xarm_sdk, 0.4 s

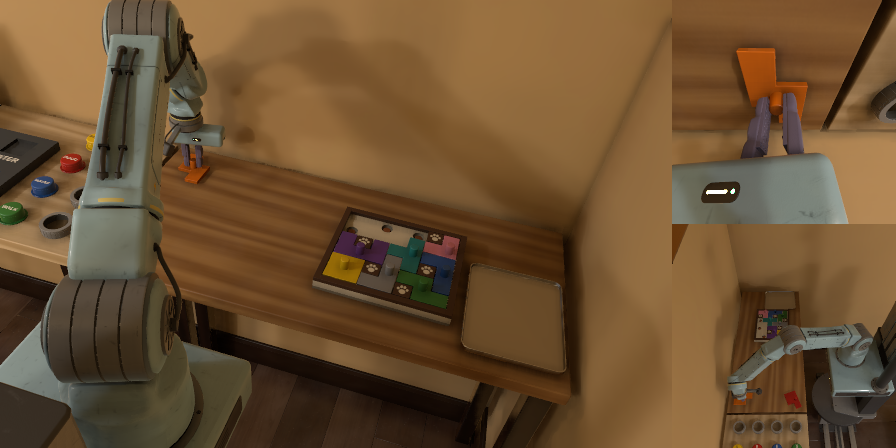R 649 235 26, 0 2 -100, -24 97 2, 15. Base. Camera -249 -307 726, 74 16 -65, 28 -96 7
arm.set_servo_cartesian([648.7, 235.2, 25.6, 179.1, 0.1, -166.2])
arm.set_gripper_position(174)
base.move(0.0, 0.0, 0.0)

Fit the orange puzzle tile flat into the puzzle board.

arm.set_servo_cartesian([648.7, 233.2, 44.4, 179.0, 0.1, -166.7])
arm.set_gripper_position(57)
base.move(0.0, 0.1, 0.0)
